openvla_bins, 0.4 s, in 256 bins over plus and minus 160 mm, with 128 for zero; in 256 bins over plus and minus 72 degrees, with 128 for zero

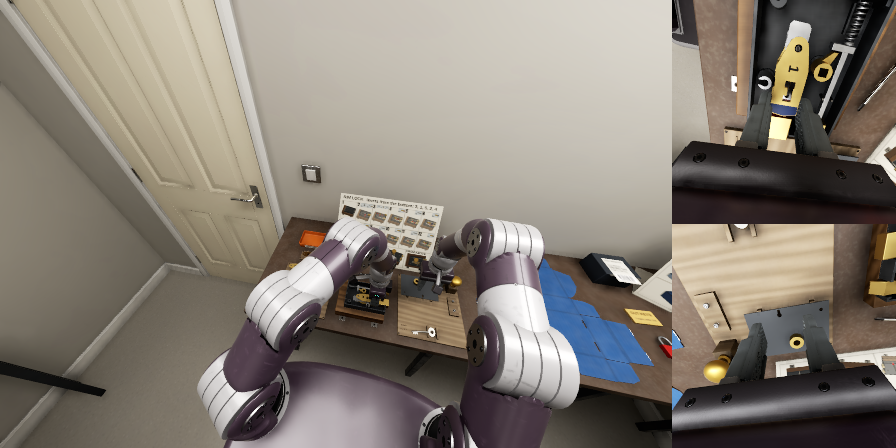R 328 227 804, 0 70 71, -98 -14 14, 42. L 142 273 825, 1 71 70, 20 -69 70, 29. Base. Camera 1749, 0 -71 -70

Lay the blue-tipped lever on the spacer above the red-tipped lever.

128 128 128 128 128 128 114 128 129 129 128 128 128 55 128 128 128
